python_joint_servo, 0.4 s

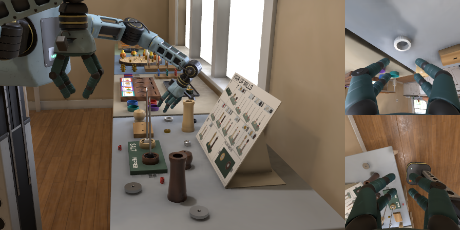R joints 73 96 -48 130 -72 108 34, 315 -360 341, 0 0 -100, -100 -6 0, 27, tips 18 -22 132, 19 21 131, -19 21 131, -19 -21 131. L joints 82 50 -116 62 -86 94 -100, 414 455 70, -53 22 -82, -38 -93 0, 51, tips 18 34 131, 19 -34 131, -19 -34 131, -19 34 131. Torso joints 750. Base. Camera 606 -1130 542, -10 95 -31, 99 11 1
right.servo_j([1.281, 1.681, -0.839, 2.265, -1.254, 1.883, 0.590])
right.gripper.move(0.027)
right.move_thumb(0.018, -0.022, 0.132)
right.move_index(0.019, 0.021, 0.131)
right.move_middle(-0.019, 0.021, 0.131)
right.move_ring(-0.019, -0.021, 0.131)
left.servo_j([1.433, 0.866, -2.016, 1.080, -1.494, 1.645, -1.751])
left.gripper.move(0.051)
left.move_thumb(0.018, 0.034, 0.131)
left.move_index(0.019, -0.034, 0.131)
left.move_middle(-0.019, -0.034, 0.131)
left.move_ring(-0.019, 0.034, 0.131)
torso.move(0.750)
base.move(0.000, 0.000, 0.000)

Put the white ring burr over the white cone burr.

right.servo_j([1.280, 1.680, -0.839, 2.264, -1.254, 1.883, 0.590])
right.move_index(0.019, 0.021, 0.132)
right.move_ring(-0.019, -0.020, 0.130)
left.servo_j([1.397, 0.838, -2.015, 1.037, -1.490, 1.619, -1.761])
left.gripper.move(0.052)
left.move_thumb(0.019, 0.034, 0.131)
